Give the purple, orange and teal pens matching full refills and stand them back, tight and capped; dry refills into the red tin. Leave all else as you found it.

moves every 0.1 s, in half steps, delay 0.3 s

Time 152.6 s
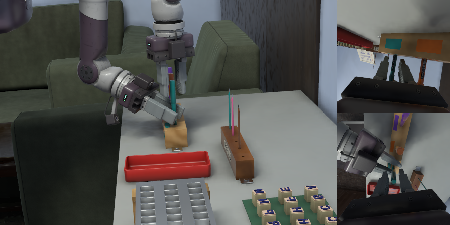C517 R495585559500600500592500540030e469464546 L498597557583542463541500591030e447504580

hold
R498498502
hold
hold
R498494500
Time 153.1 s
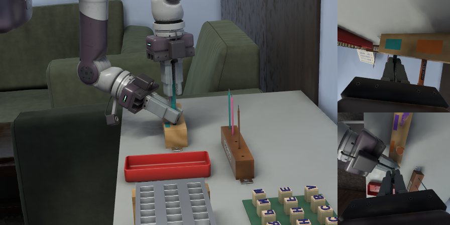C517 R495585559500600500592500540012e469464546 L498597557583542463541500591009e447504579

R498490500
R498484502
R498476502
R498462502 L498504500500500502500
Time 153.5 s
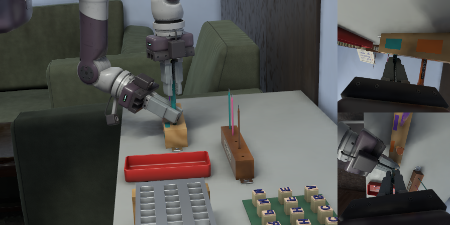C517 R495584559500600500592500540012e469463546 L498597557583542463541500591009e447504579

R498448502
R498448500 L498500500
R498450500
R496460500
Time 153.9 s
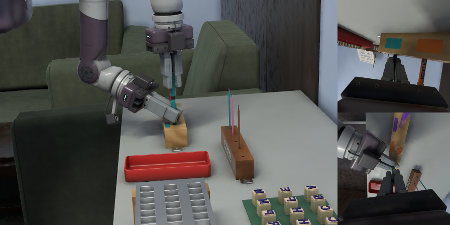C517 R495578559500600500592499540012e467457545 L498597557583542462541500591009e447504580

R498474500
R498486500
hold
hold
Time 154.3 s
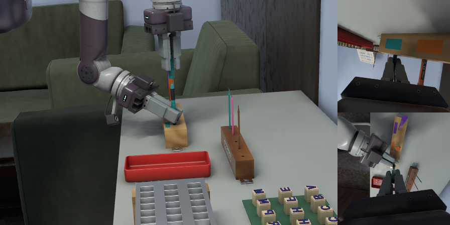C517 R495570559500600500592500540012e464452543 L498597557583542463541500591009e447504580

R510498507
R525500513
R539508520
R551518527
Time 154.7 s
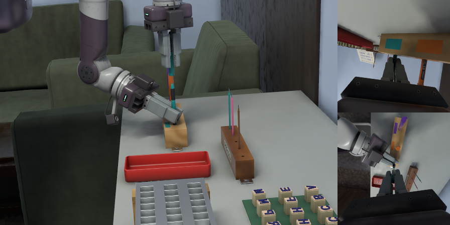C517 R496569559500600500592500540012e464451543 L498597557583542463541500591009e447504580

R549540525
R539562520
R531578516
R523586511
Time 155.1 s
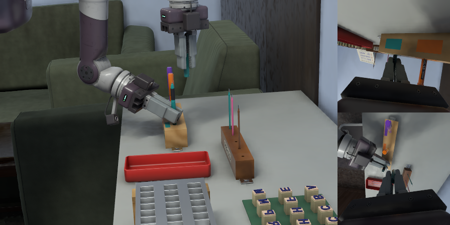C517 R506574564499600500592501540012e469460546 L498597557582542463541500591009e447504580

R520588509
R516582509
R508574504
R502560502
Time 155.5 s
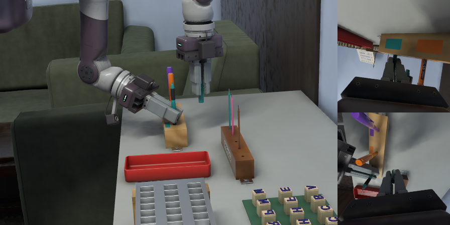C517 R511590567499600500592501540012e474474548 L498597557582542463541500591009e447504579

R498544500
R498530500
R498516500
R498506500
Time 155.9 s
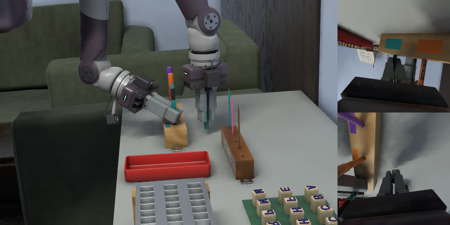C517 R513607568500600500592500540012e477492549 L498597557582542463541500591009e447504579

hold
hold
R498498500
hold
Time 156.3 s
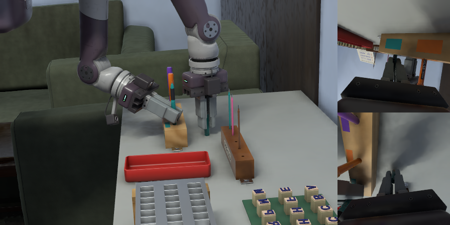C517 R513609568500600500592500540012e477494549 L498597557583542463541500591009e447504580

hold
hold
R498498500500500500510
R498498500500500500504
hold
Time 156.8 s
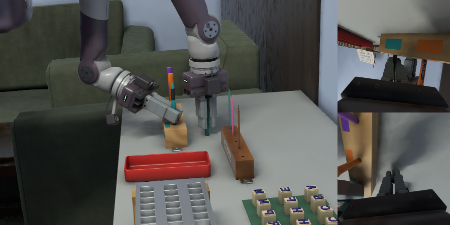C517 R513609568500600500592500540012e477494549 L498597557583542462541500591009e447504580

hold
R498494502500500500512
R498486502
R498472500
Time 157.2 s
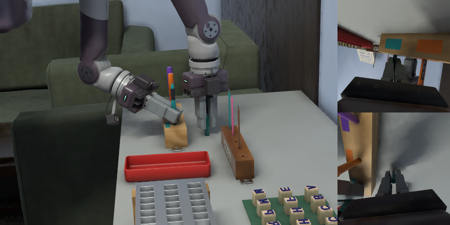C517 R513609568500600500592500540016e477494549 L498597557583542462541500591009e447504580

R496450500
R492432498
R486420495
R480416493
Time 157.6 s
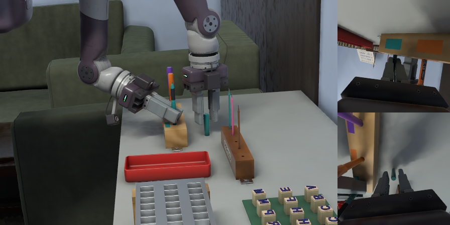C517 R513602568500600500592500540028e477488549 L498597557582542462541500591009e447504580

R471414488
R463420484
R453434477
R445454475
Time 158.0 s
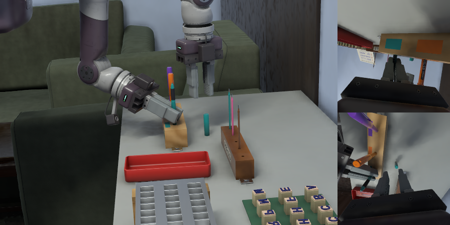C517 R509584566501600501592499540028e473470548 L498597557583542462541500591009e447504580

R445480475
R451498477
R469506486
R486506495
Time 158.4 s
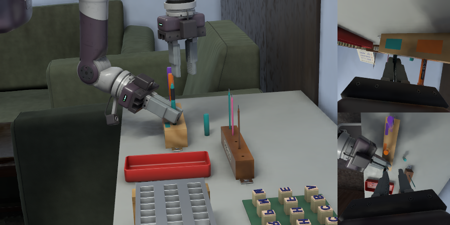C517 R499574561501600501592499540028e467457545 L498597557583542463541500591009e447504580

hold
hold
hold
R498502500
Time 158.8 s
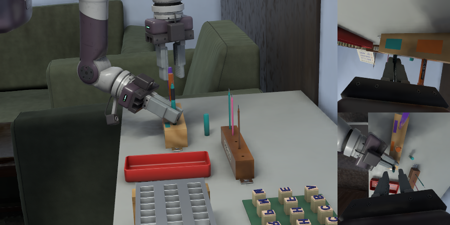C517 R495576559500600500592500540028e466456544 L498597557582542463541500591009e447504580

R498510500
R498520500
R498528500
R498534500
R500534500
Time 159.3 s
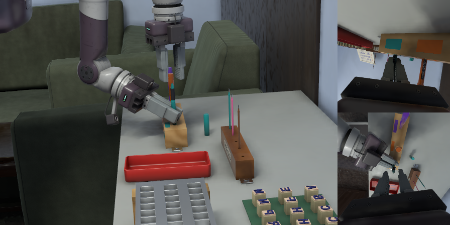C517 R495578559500600500592500540028e467458545 L498597557583542463541500591009e447504580

R498526500
R496516500
R496506500
hold
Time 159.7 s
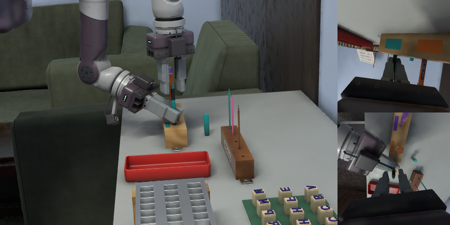C517 R495585559500600500592500540028e469465546 L498597557582542463541500591009e447504580

hold
R498498502500500500472
hold
hold
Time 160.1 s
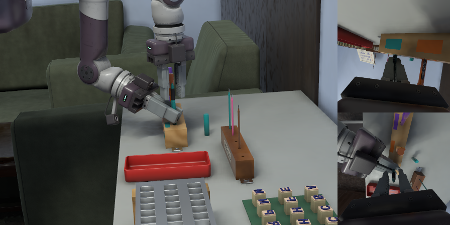C517 R495587559500600500592500540028e470465546 L498597557583542463541500591009e447504580

hold
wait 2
R498498500500484500500
R498498500500464500500
R498498500500442500500
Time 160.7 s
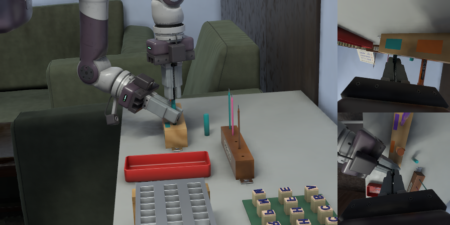C517 R495587559500600500592500540008e470465546 L498597557582542462541500591009e447504580

R498498500500424500500
R498498500500422500500
R498498500500436500510
R498498500500464500507
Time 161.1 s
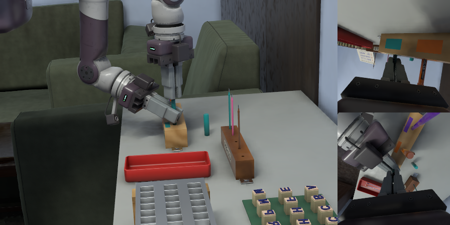C517 R495587559500600500567500574008e470465546 L498597557583542463541500591009e447504580

R500500500500488498500
R504500498
R506498494
R504496492
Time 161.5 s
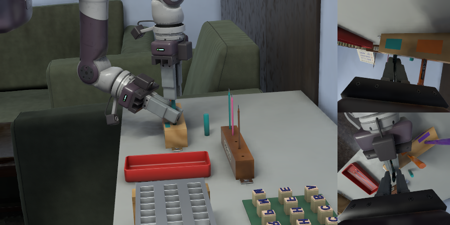C517 R495587559500600500541500591015e470465546 L498597557583542463541500591009e447504580

R501496490
R490498497
R480498505
R476498507498500502500
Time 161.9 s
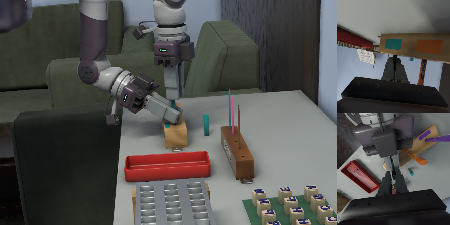C517 R496587557500600500541499591015e470465545 L498597557582542463541500591009e447504580

R479498509
R491500512
R503498514
R514498509
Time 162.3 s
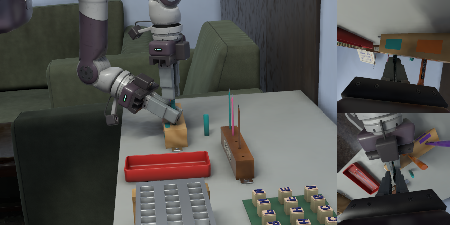C517 R493587559500600500541500591015e469465546 L498597557583542463541500591009e447504579

R516498497
R518498493
R516498493
R507496488
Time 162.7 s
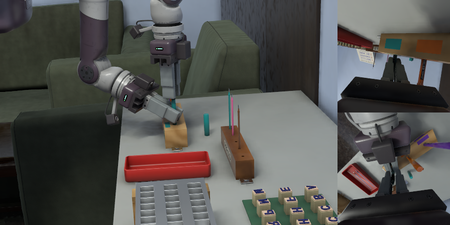C517 R494587560499600499541501591015e469465547 L498597557582542463541500591009e447504580

R493496486
R482498493
R478498503
R476500507
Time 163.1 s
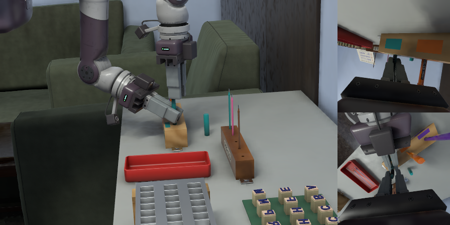C517 R497587557500600500541500591015e470465545 L498597557583542463541500591009e447504580

R477500509
R489498511
R503498514
R514498509
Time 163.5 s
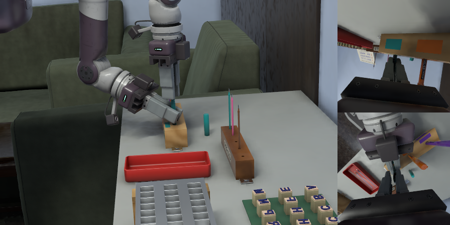C517 R493586559500600500541500591015e469464546 L498597557583542463541500591009e447504579

R518498497
R520498493
R517498491
R505498488
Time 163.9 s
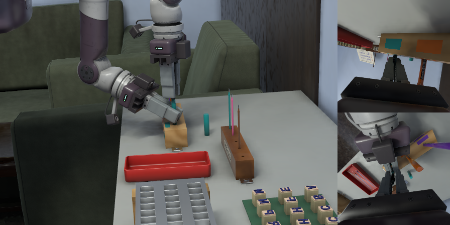C517 R494586560500600499541501591015e469465547 L498597557583542463541500591009e447504580

R491498485
R482498493
R480498505
R476498507
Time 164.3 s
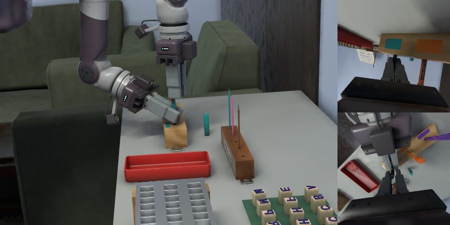C517 R497586558500600500541500591015e470466545 L498597557583542463541500591009e447504580

R477498509
R491498512
R503498514
R514498509
